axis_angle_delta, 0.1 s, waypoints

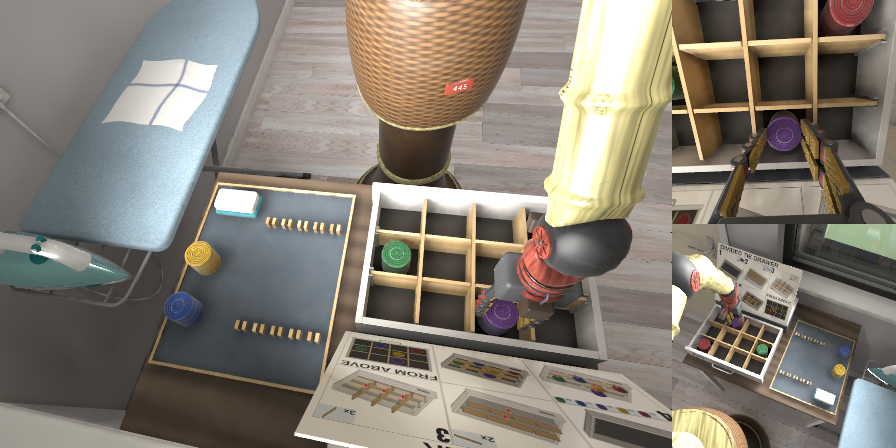R 653 -88 81, 0 0 -100, 39 92 0, 54. Camera 773 -332 728, -49 1 -87, 22 97 -11

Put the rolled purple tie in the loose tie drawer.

position: 0.0 0.0 -0.8; rotation: 0.29 0.64 -0.71 0.4; gripper: 4.9
